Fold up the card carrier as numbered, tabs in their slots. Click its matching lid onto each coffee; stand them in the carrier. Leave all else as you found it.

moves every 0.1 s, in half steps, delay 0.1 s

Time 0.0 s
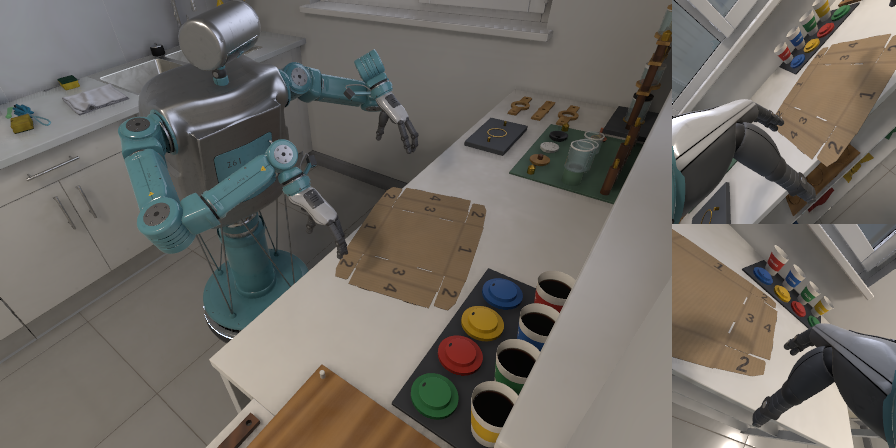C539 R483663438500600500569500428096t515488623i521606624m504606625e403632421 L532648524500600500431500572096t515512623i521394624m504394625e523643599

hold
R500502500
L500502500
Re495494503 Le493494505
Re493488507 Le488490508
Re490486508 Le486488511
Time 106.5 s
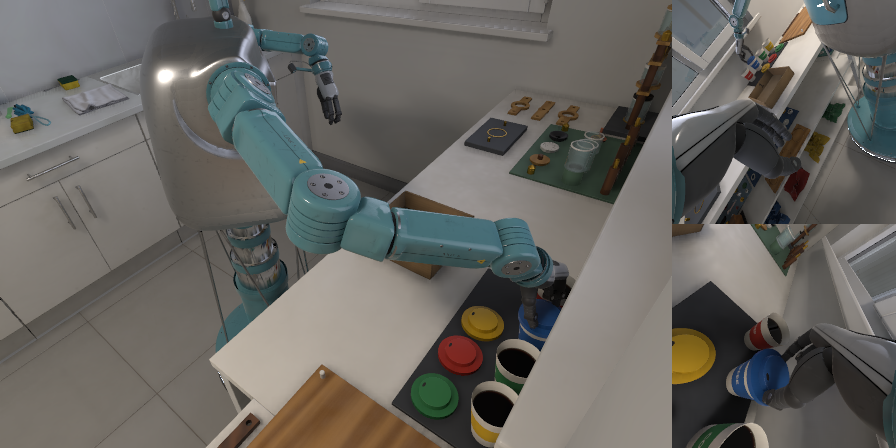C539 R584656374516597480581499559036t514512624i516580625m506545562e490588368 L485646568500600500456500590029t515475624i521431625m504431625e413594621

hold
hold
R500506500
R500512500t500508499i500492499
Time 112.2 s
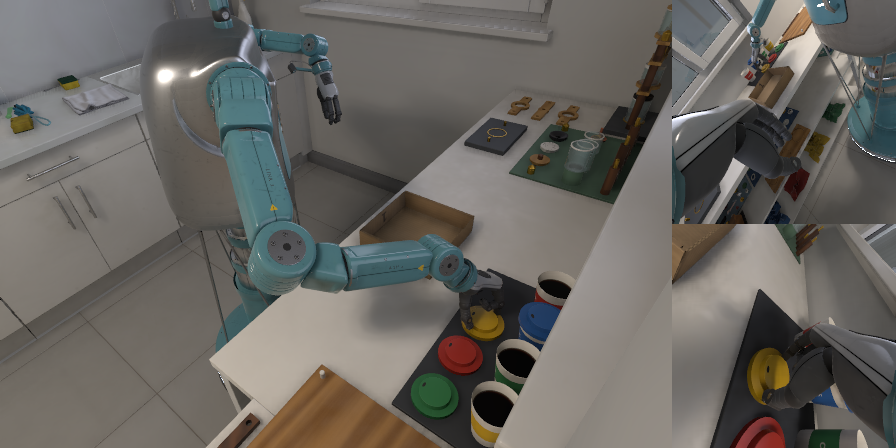C539 R564679390512597477590499544035t515513624i515582626m506543572e472610368 L484646568500600500456500590029t515475624i521431625m504431625e413594621

Rt500511499i500489499m500500497
Rm500500497
Rm500500497
Rt501511499i501490499m500500497
hold
R495478495m500500497
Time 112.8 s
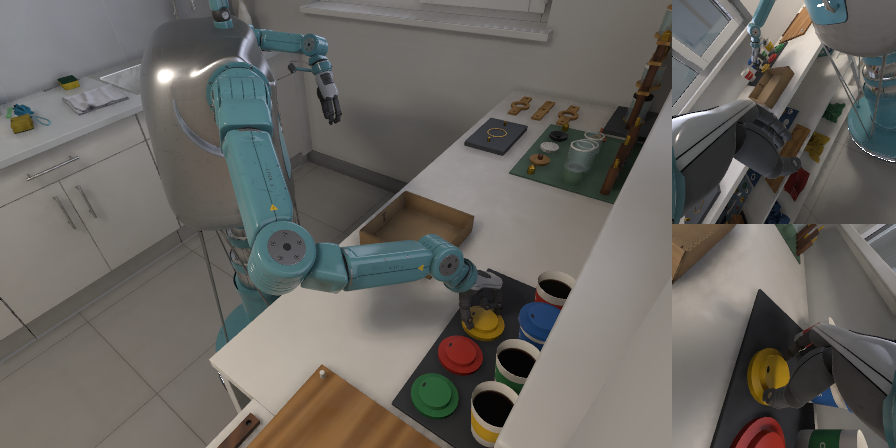C539 R564679390512597477590499544034t515513624i515581625m506543566e472610368 L484646568500600500456500590029t515475624i521431625m504431625e413594621

R489436486
R477420473500496500500e477428463
R461442458500492500500m500501499e452456472
R450466443500492500500e431496487
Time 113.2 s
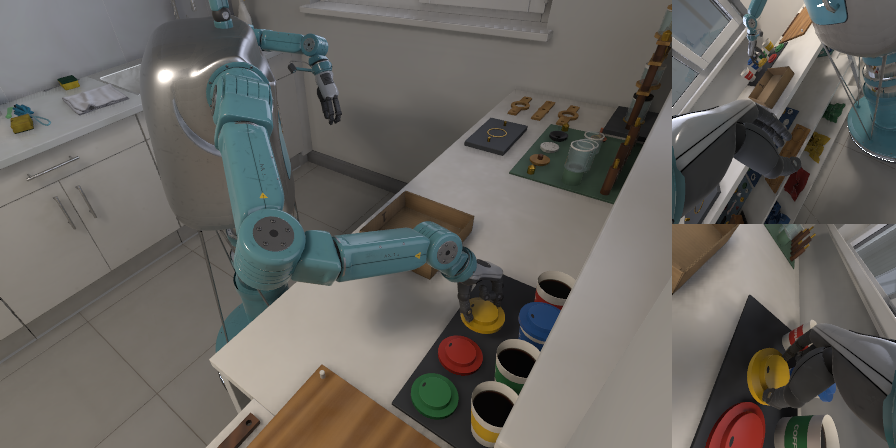C539 R561667386513597477589499546034t515513624i515581625m506543564e470601363 L484646568500600500456500590029t515475624i521431625m504431625e413594621

R441472427500492500500e418512494
R432468418500490500500e415508498
R429468413500490500500
R429468413500490500500
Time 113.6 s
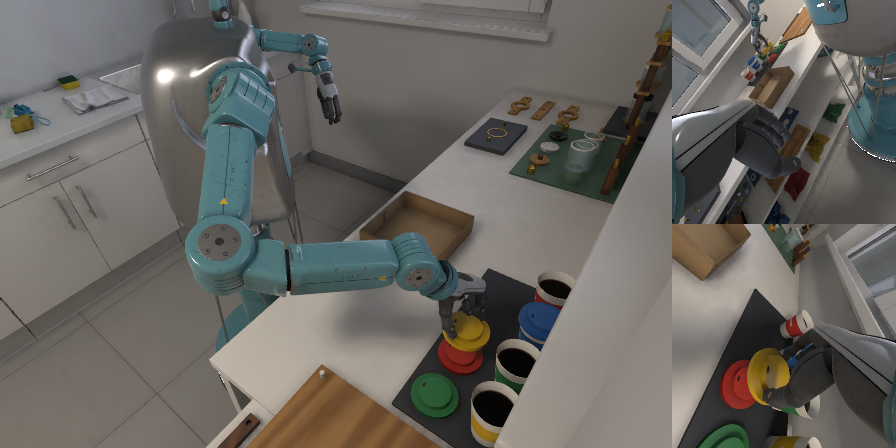C539 R548660370515597479586498552035t515513624i515581625m506544563e453601361 L484646568500600500456500590029t515475624i521431625m504431625e413594621

R432470411498488502500
R442472409498488502500
R492482413
R548496420500498500500
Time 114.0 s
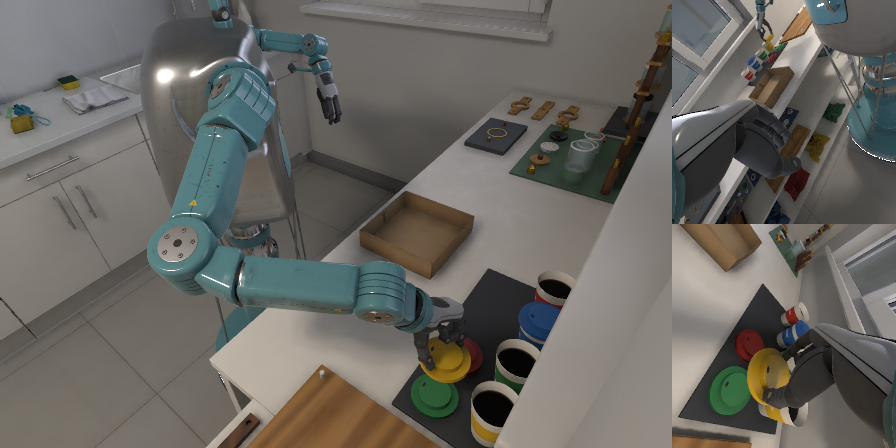C539 R535654352516597480581498558035t515513624i515581625m506544563e441602363 L484646568500600500456500590029t515475624i521431625m504431625e413594621

R583504427
R585506431
R556500452
hold
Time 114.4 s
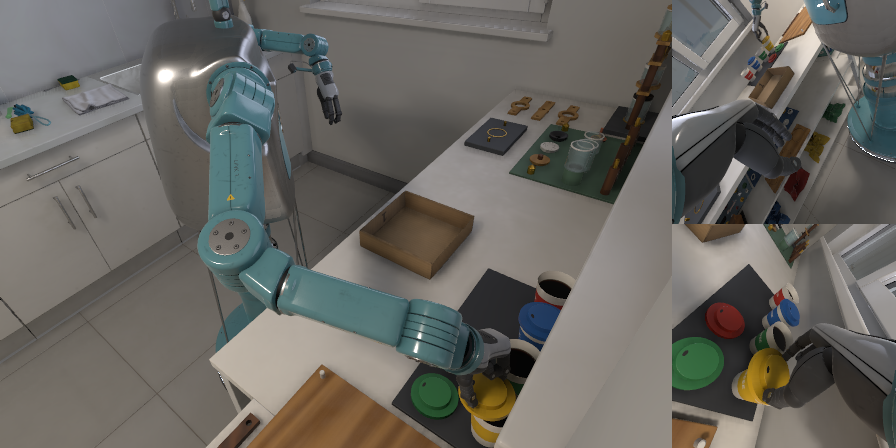C539 R550655337517597481581498559035t515513624i515581625m506544563e460599361 L485646568500600500456500590029t515475624i521431625m504431625e413594621

R503500496
R500502500
hold
hold
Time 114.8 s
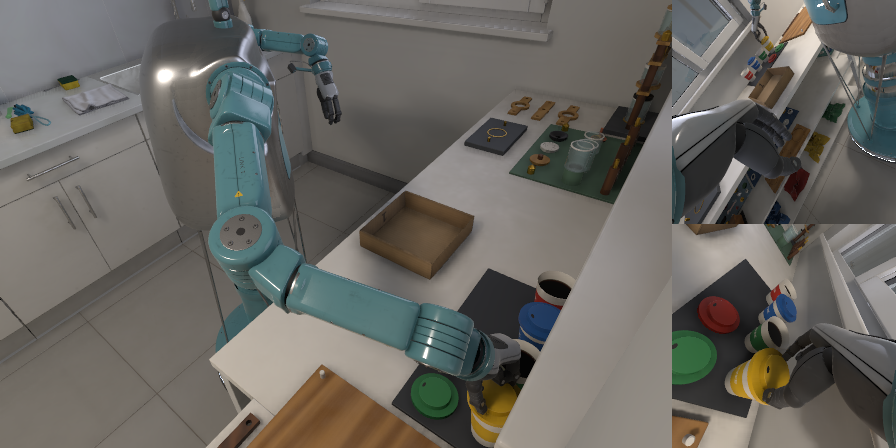C539 R551655336517597480581498559035t515513624i515581625m506544563e464598361 L484646568500600500456500590029t515475624i521431625m504431625e413594621

R504504499
R509506496
hold
R502502498
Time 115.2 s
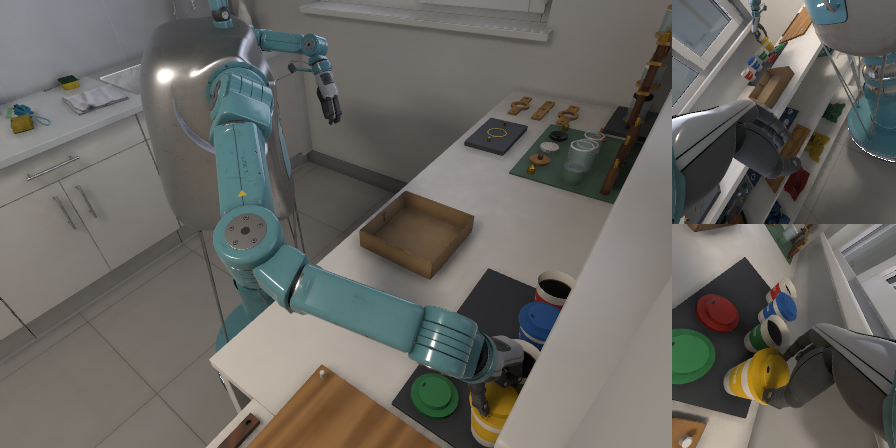C539 R552655335516597480581498558035t515513624i515581625m506544563e465598361 L484646568500600500456500590029t515475624i521431625m504431625e413594621

R500510500e502494498
R500518500e506500499
R498526500
R498536500
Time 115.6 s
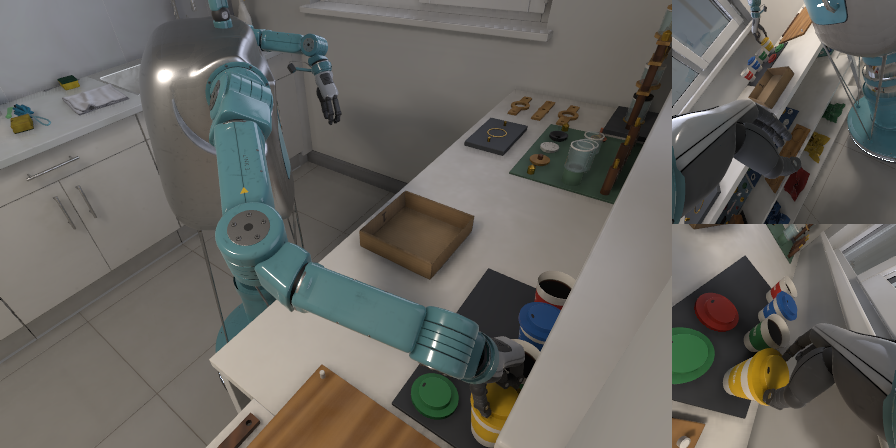C539 R553656335517596479581499558035t514512624i515580625m506544563e466597361 L484646568500600500456500590029t515475624i521431625m504431625e413594621

R496544497
R494552497
R494550497t506515500m500501499
R493550497t507517500i501493500
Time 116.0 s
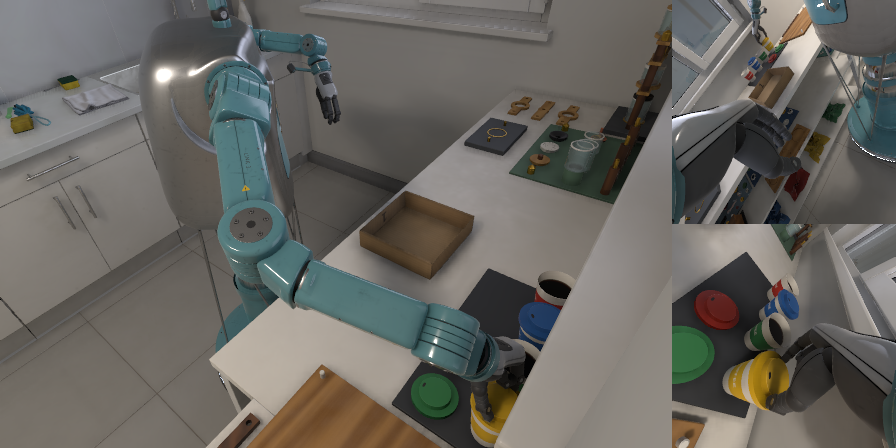C539 R553657336516596477581500558037t507508623i515576625m506544563e467597361 L484646569500600500456500590029t515475624i521431625m504431625e413594621

hold
hold
hold
R489526492508498500500
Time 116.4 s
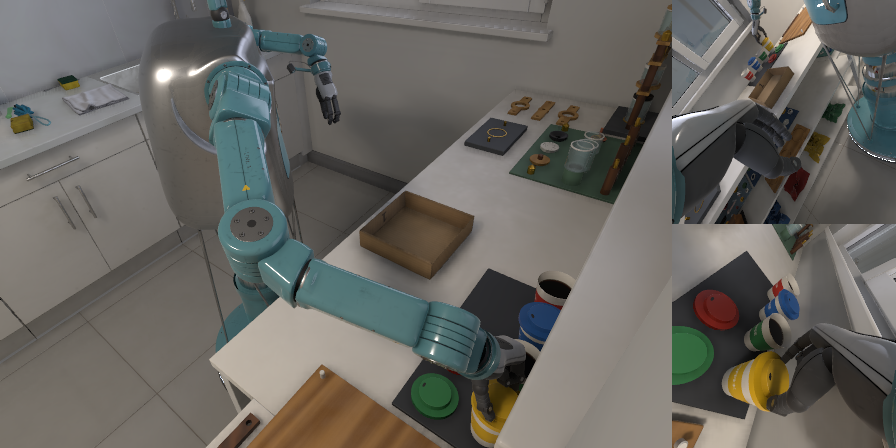C539 R554657336516596476581501558038t506508623i515575625m506545562e467597361 L484646569500600500456500590029t515475624i521431625m504431625e413594621

R489504492
R493496493
R496492497
R498492502
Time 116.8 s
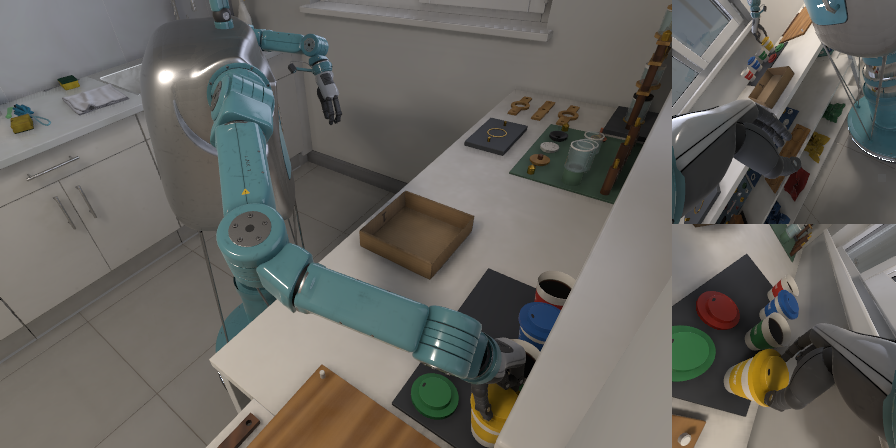C539 R553656335515597479581500559036t512512624i515580626m506545562e466596361 L485646568500600500456500590029t515475624i521431625m504431625e413594621

Rt500512499
hold
hold
hold
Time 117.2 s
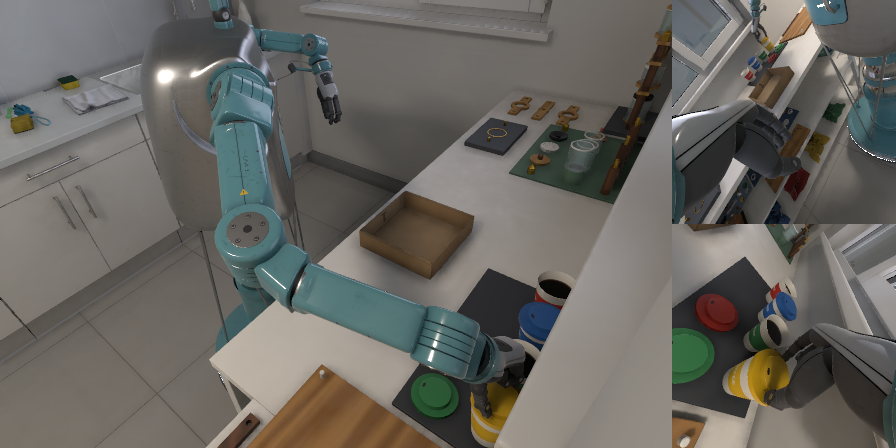C539 R553655335516597480581499559035t512512624i515580626m506545562e466597361 L485646568500600500456500590029t515475624i521431625m504431625e413594621

R500502502498500500500
R500502502494500497500t499512499
R500510502
R500518500
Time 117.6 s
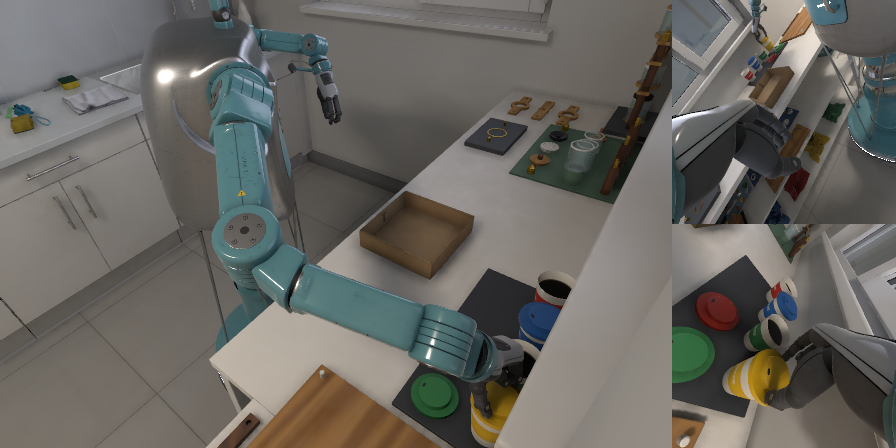C539 R552656335518596478581499559035t511512624i515580626m506545562e465597361 L485646568500600500456500590029t515475624i521431625m504431625e413594621

R500524500e506502501
R498528500
R496536499
R496544497t506514499
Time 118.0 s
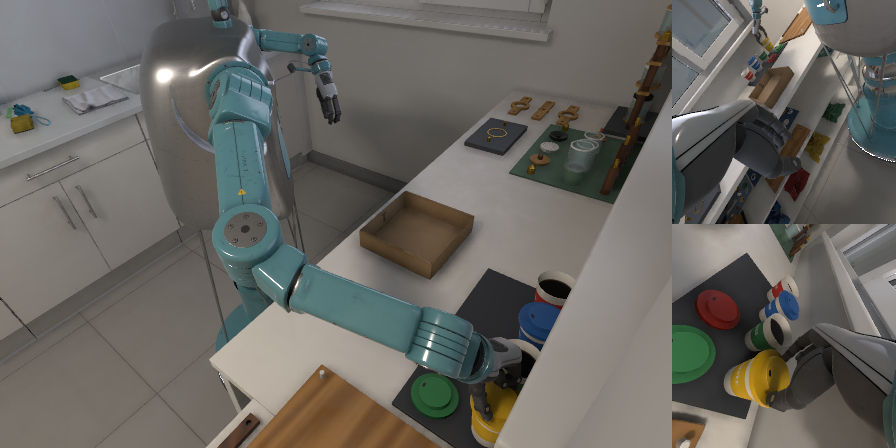C539 R553657336519596477581498559036t509511624i515579625m506545562e465598361 L484646569500600500456500590029t515475624i521431625m504431625e413594621

hold
R495544495
hold
R493544495
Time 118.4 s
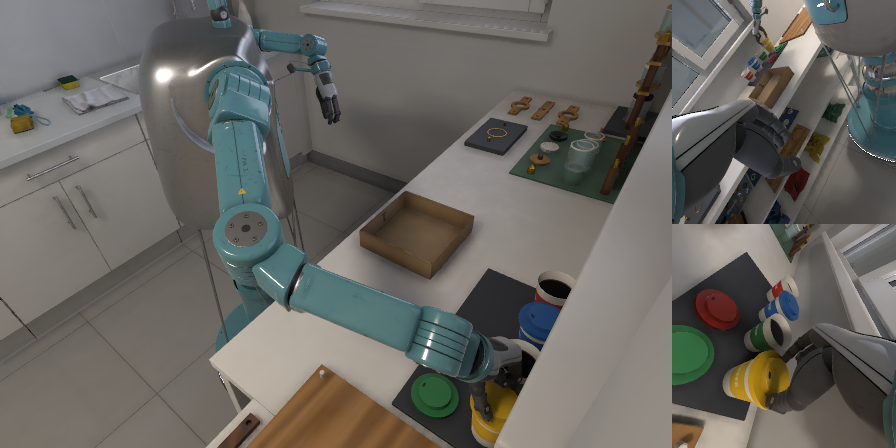C539 R553658336520595477581498559037t509509623i515577625m506545562e465598361 L484646569500600500456500590029t515475624i521431625m504431625e413594621

hold
hold
R493520493
R495500493
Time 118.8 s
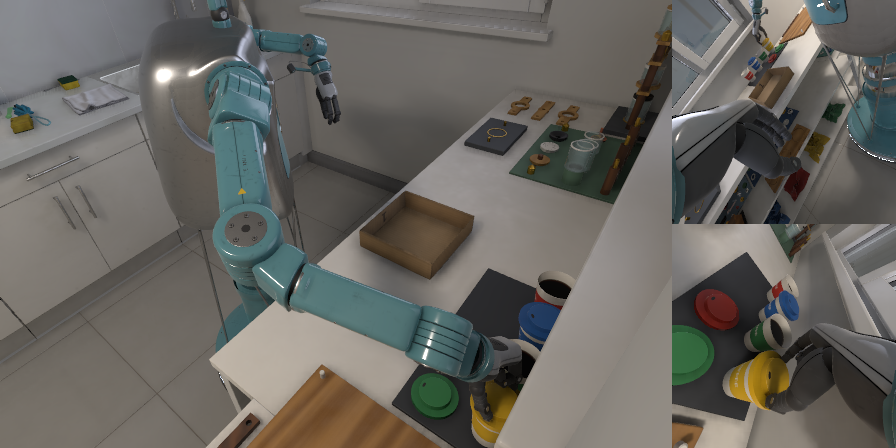C539 R553658336519595477581498559037t509509623i515577625m506545562e465598361 L484646569500600500456500590029t515475624i521431625m504431625e413594621

R499492494
R498488498
R498488502t501512499
R500492502
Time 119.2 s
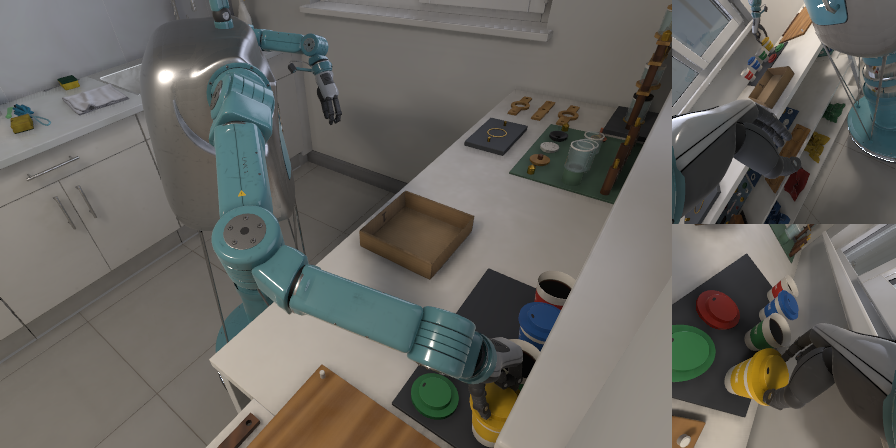C539 R552656335518596478581499559035t514512624i515580626m506545562e464597361 L485646568500600500456500590029t515475624i521431625m504431625e413594621

Rt499512499
hold
hold
hold
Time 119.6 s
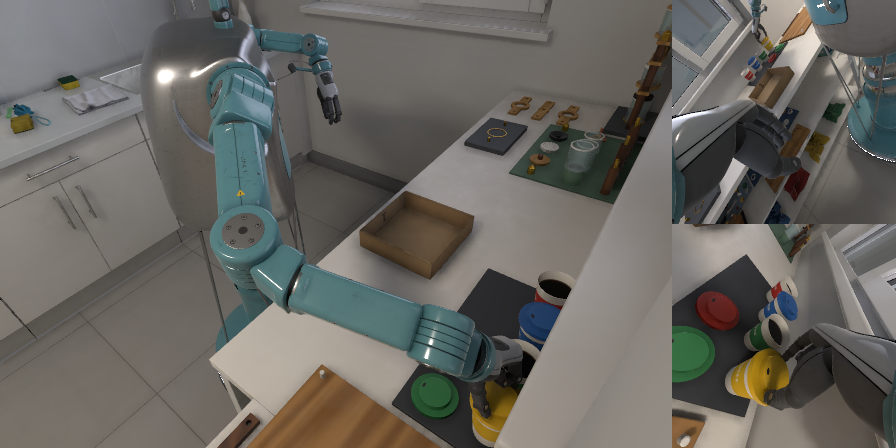C539 R552656335518596478581499559035t512512624i515580626m506545562e464597361 L485646568500600500456500590029t515475624i521431625m504431625e413594621

hold
hold
hold
Rt499512499i501489499
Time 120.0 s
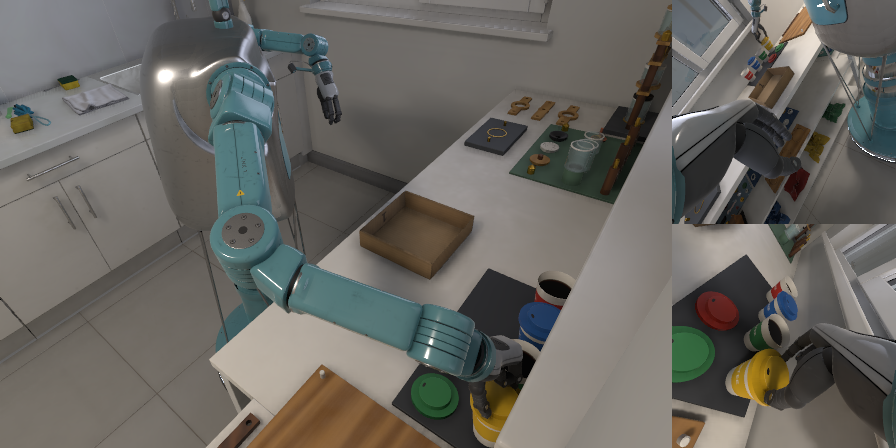C539 R552656335518596478581499559035t512512624i515580626m506545562e464597361 L485646568500600500456500590029t515475624i521431625m504431625e413594621

hold
hold
hold
hold
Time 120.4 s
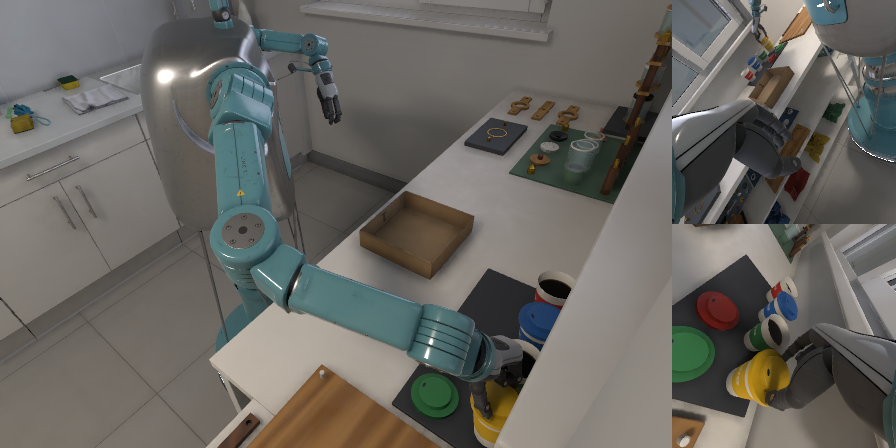C539 R552656335518596478581499559035t511512624i516580626m506545562e464597361 L485646568500600500456500590029t515475624i521431625m504431625e413594621

hold
hold
hold
hold
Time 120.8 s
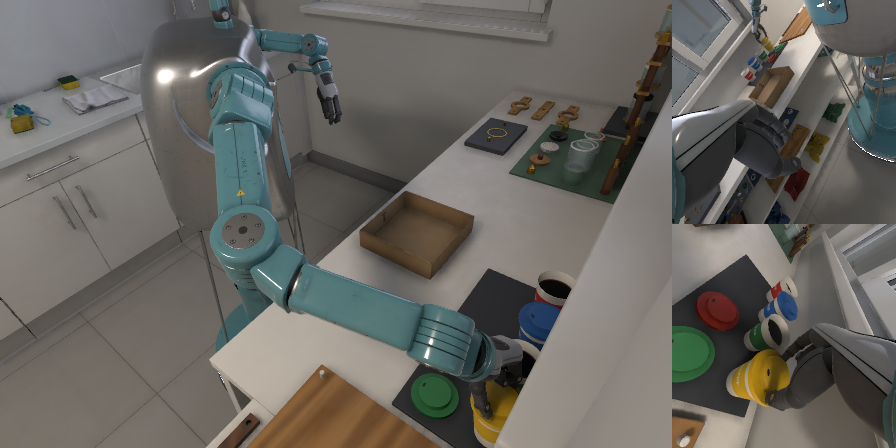C539 R552656335518596478581499559035t510512624i516580626m506545562e464597361 L485646568500600500456500590029t515475624i521431625m504431625e413594621

hold
hold
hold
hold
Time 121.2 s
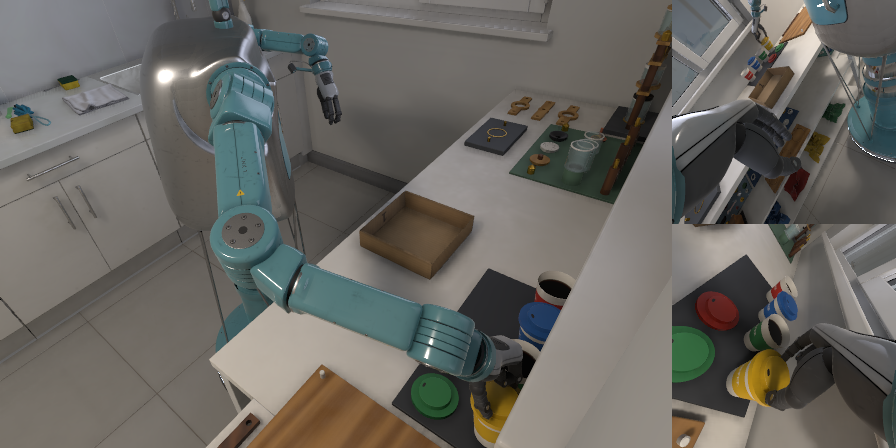C539 R552656335518596478581499559035t510512624i516580626m506545562e464597361 L485646568500600500456500590029t515475624i521431625m504431625e413594621

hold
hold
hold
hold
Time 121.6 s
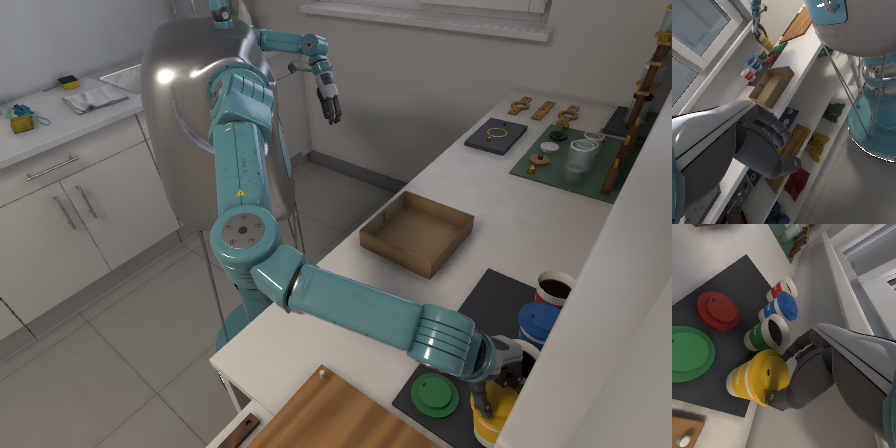C539 R552656335518596478581499559035t510512624i516580626m506545562e464597361 L485646568500600500456500590029t515475624i521431625m504431625e413594621

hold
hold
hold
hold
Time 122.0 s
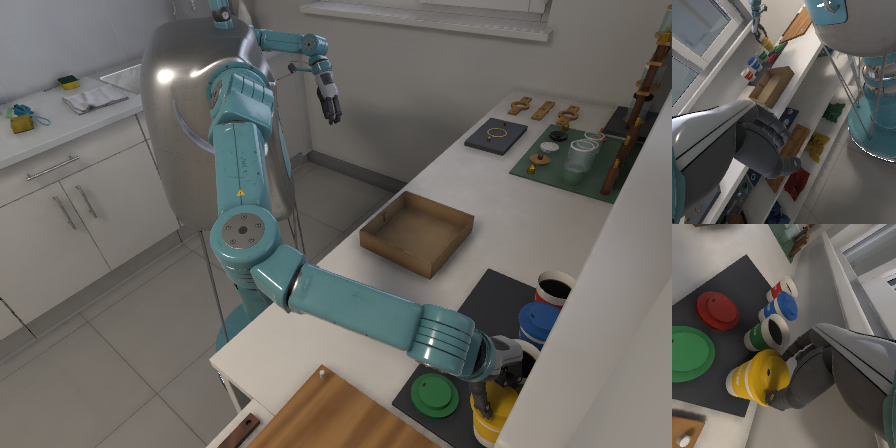C539 R552656335518596478581499559035t510512624i516580626m506545562e464597361 L485646568500600500456500590029t515475624i521431625m504431625e413594621

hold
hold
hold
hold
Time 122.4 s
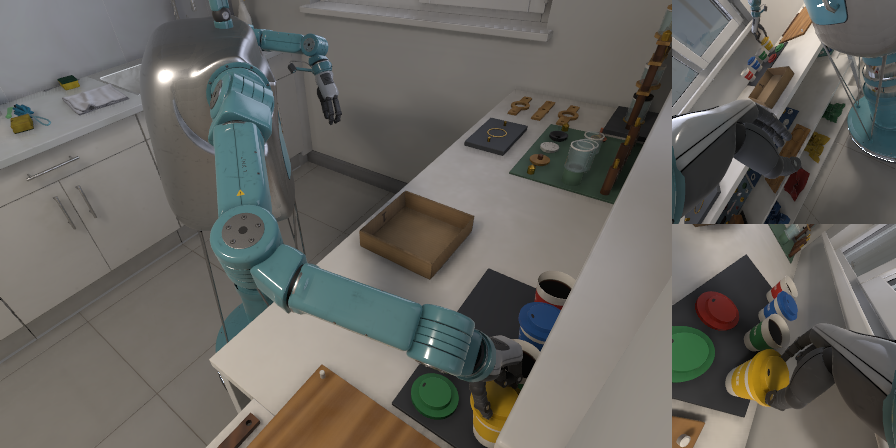C539 R552656335518596478581499559035t510512624i516580626m506545562e464597361 L485646568500600500456500590029t515475624i521431625m504431625e413594621

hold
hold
R500506500
R500512500t501509499i501491499
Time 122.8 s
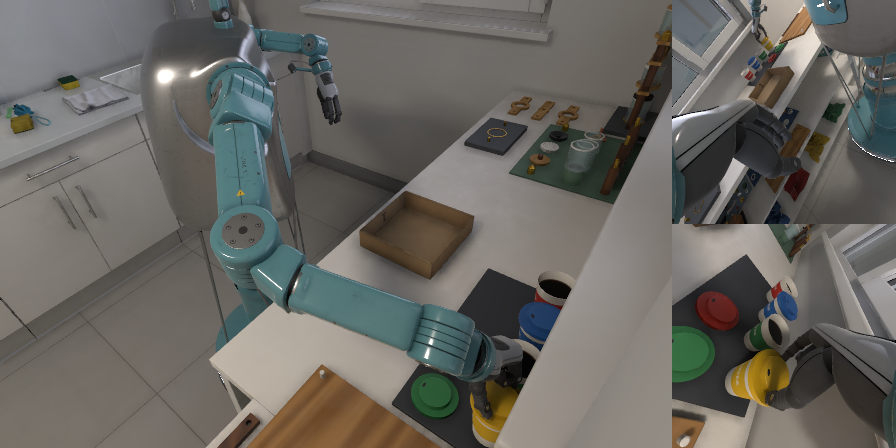C539 R552656335518596478581499559035t510512624i516580626m506545562e464597361 L485646568500600500456500590029t515475624i521431625m504431625e413594621

Rt500503500i500497500
Rt500499500i500501500
Rt500499500
Rt500498500i500502500
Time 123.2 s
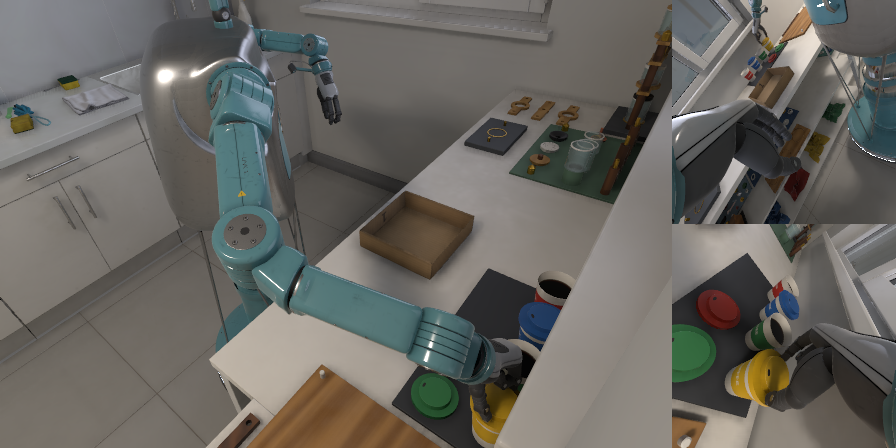C539 R552657335518596478581499559037t510511624i516581626m506545562e464598361 L484646568500600500456500590029t515475624i521431625m504431625e413594621

Rt500498500i500503500
R500500500t501496500i500505500m500499502
Rt503497500m500499505
Rt504498500m500499506
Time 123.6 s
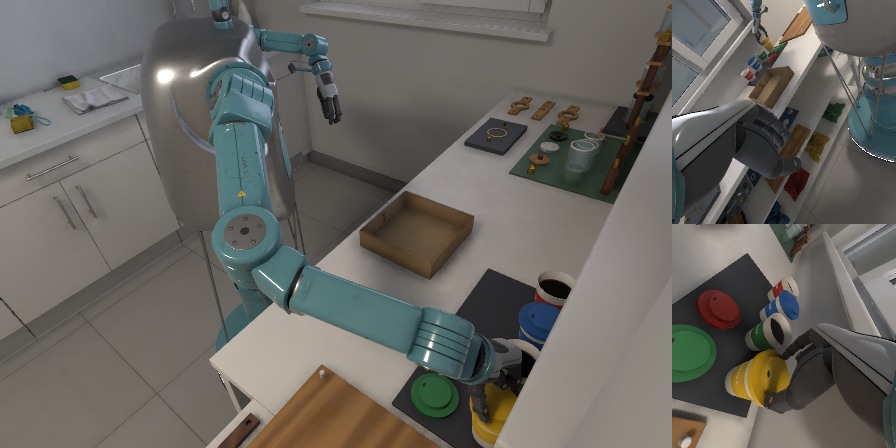C539 R552657335518596478581499559042t511508624i516585626m506545564e464598361 L484646568500600500456500590029t515475624i521431625m504431625e413594621

R491496515t503497500i499503499m500500506
R472486541502502500500t502498500m500500506
R454484560502506500500m500500505e420500495
R447490565500508500500
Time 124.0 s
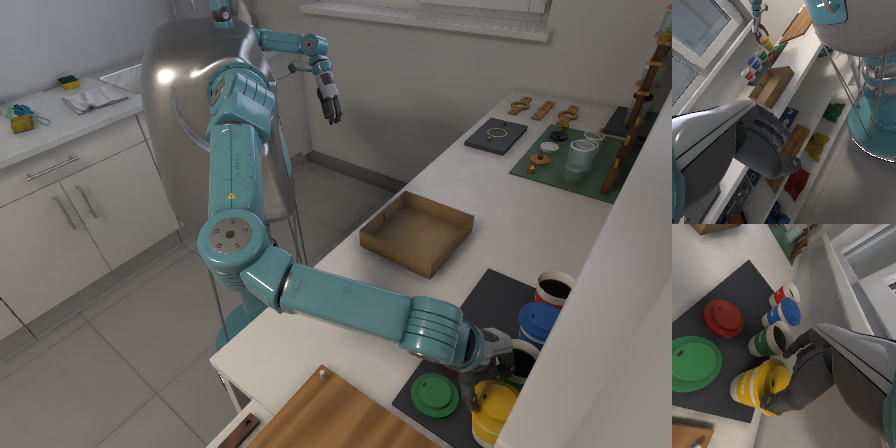C539 R549655341517596478582499558046t514505624i515588625m506544572e459598361 L485646568500600500456500590029t515475624i521431625m504431625e413594621

R449512555500510500500e427516508
R450538539502514500500m500500501e439538519
R451560521504516501500
R454570507504516501500
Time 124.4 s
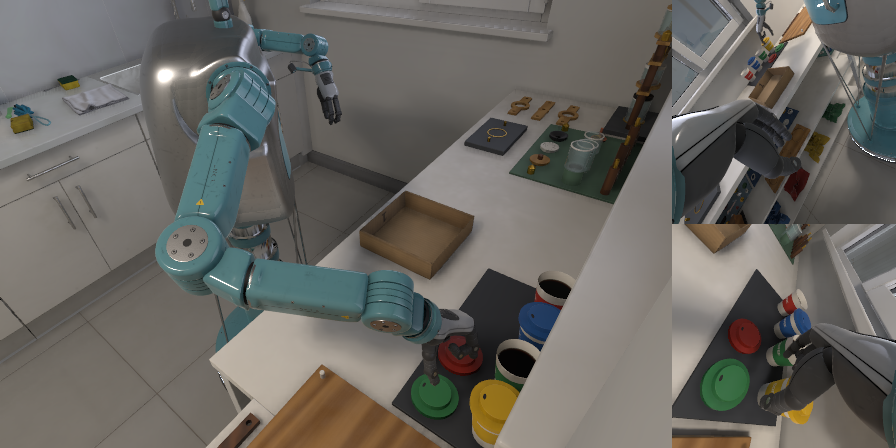C539 R537660351515596477587499550047t515505624i515589625m506544574e444601362 L485646568500600500456500590029t515475624i521431625m504431625e413594621

R465558501504512503500
R484530501
hold
hold
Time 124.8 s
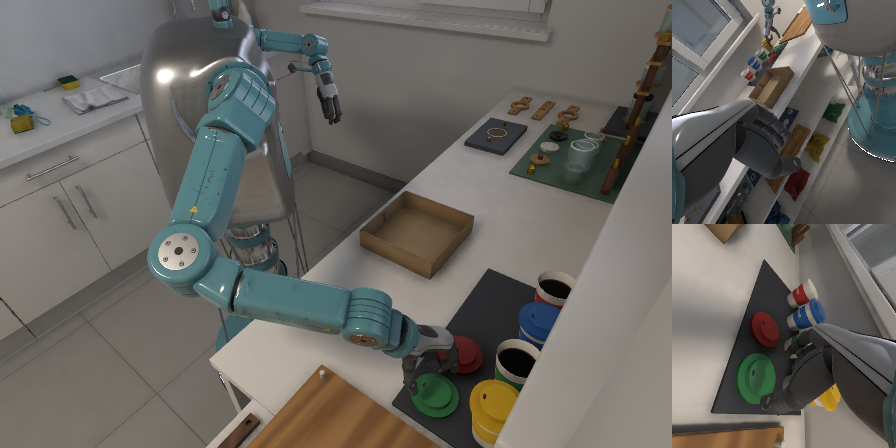C539 R531669351512597478590499544047t515505624i515589625m506544574e438606365 L484646568500600500456500590029t515475624i521431625m504431625e413594621

hold
R504526499
R507550497
R507548497
R502532498
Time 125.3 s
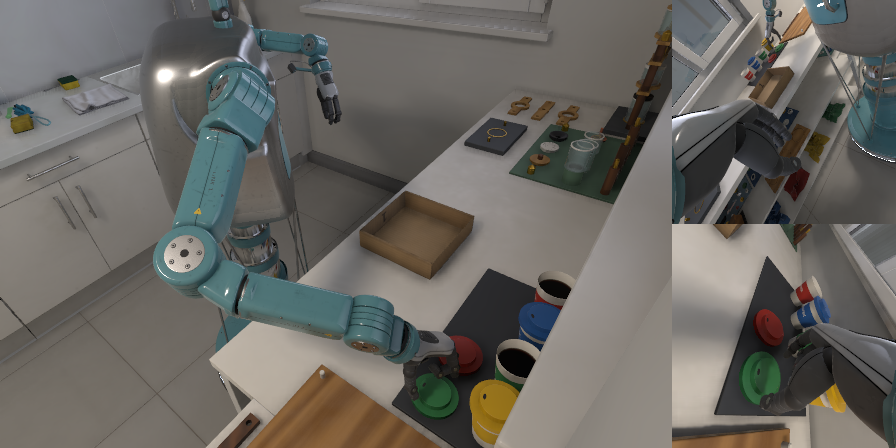C539 R532675351512597478590499544047t515505624i515589625m506544574e440609366 L484646568500600500456500590029t515475624i521431625m504431625e413594621

hold
R500504500
hold
Rt500506500i500492500
Rt500512500i500488500
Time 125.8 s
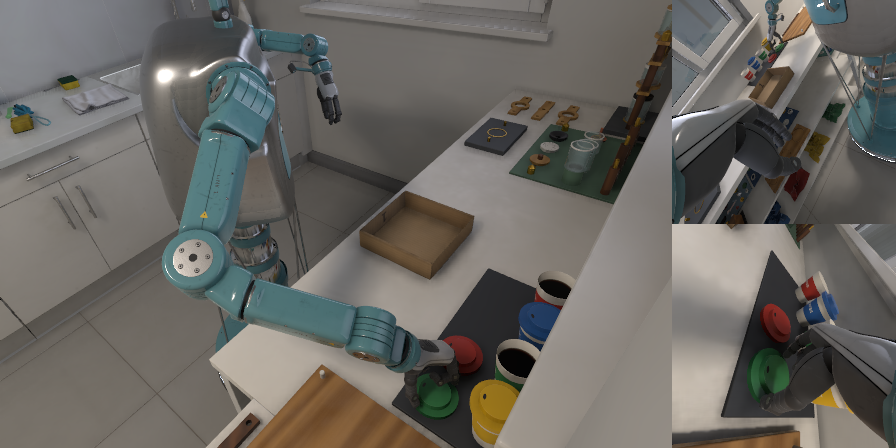C539 R533679351512597478590499544047t515505624i515589625m506544574e441610367 L484646568500600500456500590029t515475624i521431625m504431625e413594621

Rt500504500i500495500
Rt501507500i501494500m500500498
Rt501510500i501490500m500500497
Rm500500497
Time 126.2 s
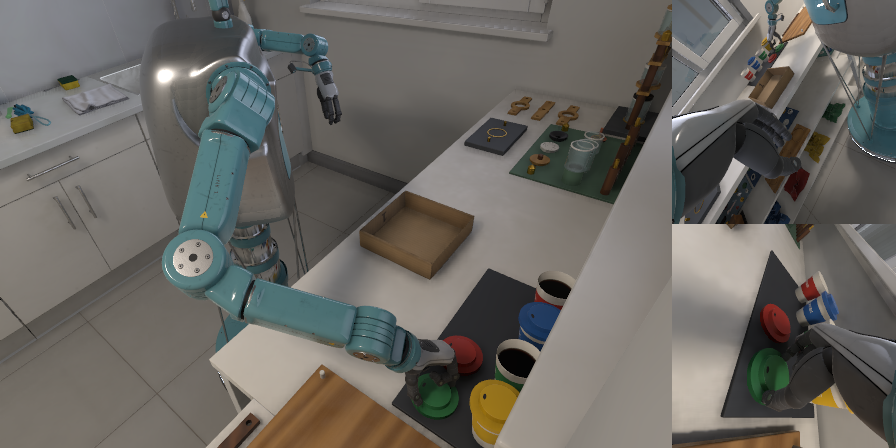C539 R533679351512597478590499544037t515511624i515582625m506544574e441610367 L484646568500600500456500590029t515475624i521431625m504431625e413594621

Rt501511499i501489499m500500497
Rm500500497
Rm500500497
Rm500500497
hold
R500494500m500500497
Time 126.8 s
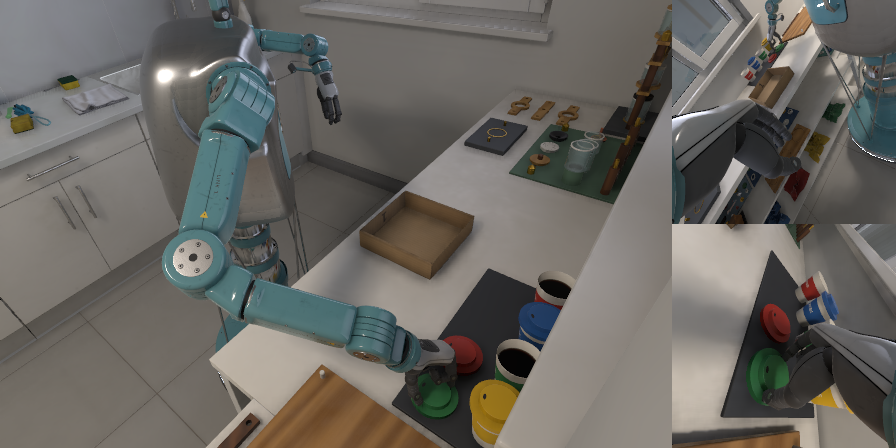C539 R533679351512597478590499544035t515512624i515580625m506544568e441610367 L484646568500600500456500590029t515475624i521431625m504431625e413594621

R501462504
R508428510500498500500m500500497
R523420529500492500500
R538432548500488500500
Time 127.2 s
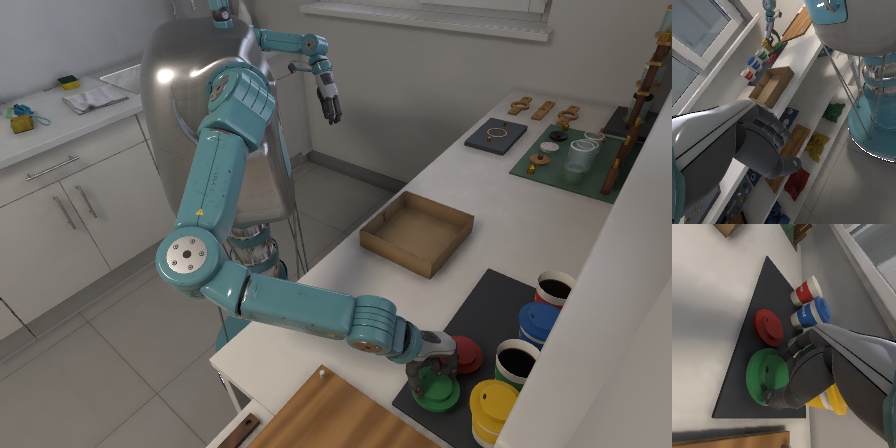C539 R533671352512597478590499544035t515512624i516580625m506544565e440607365 L484646568500600500456500590029t515475624i521431625m504431625e413594621

R549444560500484500500
R554450559500484500500m500501499
R560458546500484500500e558472485
R568466527500486500500e570464485
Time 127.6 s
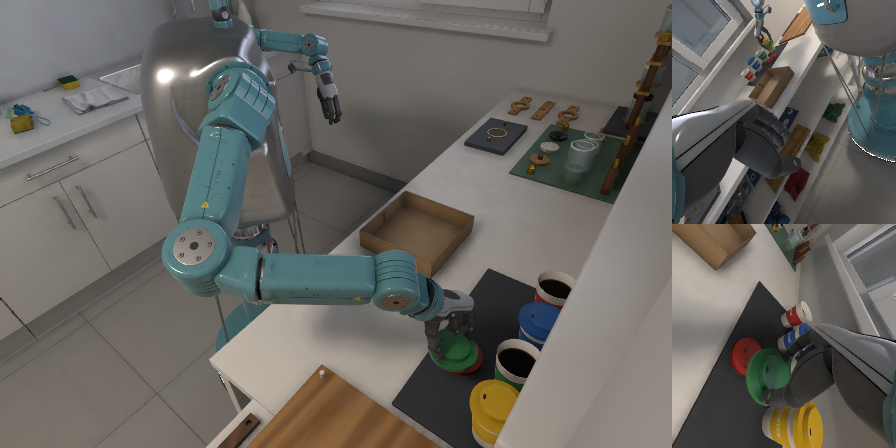C539 R543658363515597479584499554035t515512624i516580625m506544563e446602362 L484646568500600500456500590029t515475624i521431625m504431625e413594621

R573482490
R573498459
R562504453
R548502460500500498500
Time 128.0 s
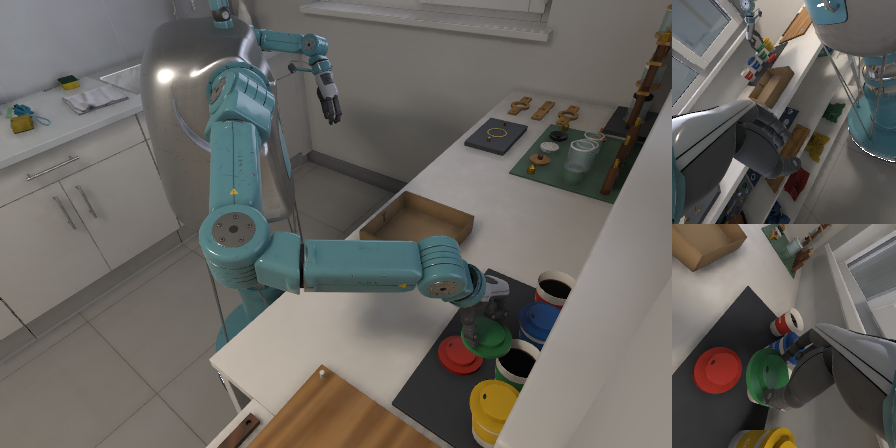C539 R558654363516597480581499559036t515512624i516580625m506545563e462595360 L485646568500600500456500590029t515475624i521431625m504431625e413594621

R541502467e554466504
R534502470e550462506
R518500481
hold
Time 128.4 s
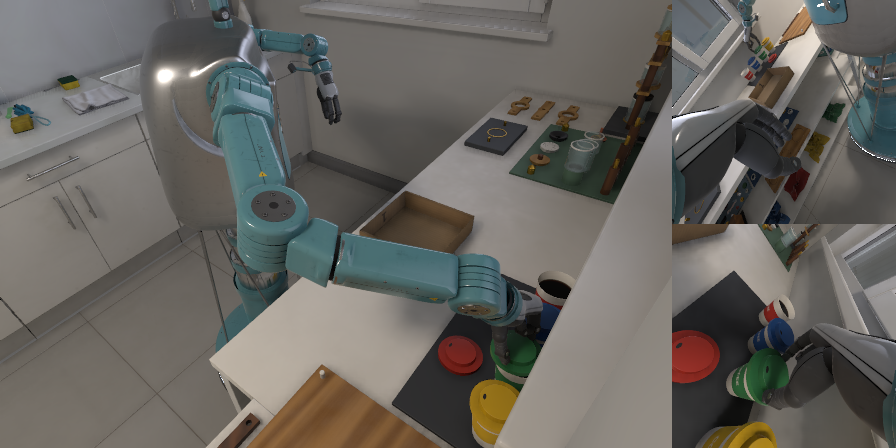C539 R567655355516597480581499559036t515512624i516580625m506545563e474588361 L484646568500600500456500590029t515475624i521431625m504431625e413594621

R498502500
hold
hold
R502502502
